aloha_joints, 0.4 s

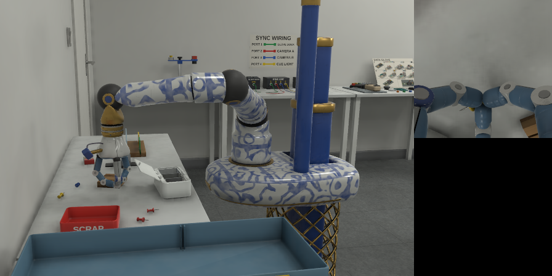R joints 115 -67 101 83 66 83 66, 546 222 39, 0 0 -100, 17 -98 0, 2, tips 0 -9 132, 7 4 132, -8 5 132. Torso joints 382. Base. Camera 594 1426 451, -25 -94 -22, -97 25 1
[2.006, -1.173, 1.762, 1.446, 1.148, 1.444, 1.150, 0.01, 0.000, -0.009, 0.132, 0.007, 0.004, 0.132, -0.008, 0.005, 0.132, 0.382, 0.000, 0.000, 0.000]

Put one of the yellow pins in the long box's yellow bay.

[1.911, -1.068, 1.629, 1.513, 1.065, 1.544, 1.239, 0.00, 0.000, -0.003, 0.128, 0.001, 0.000, 0.127, 0.000, 0.000, 0.126, 0.382, 0.000, 0.000, 0.000]
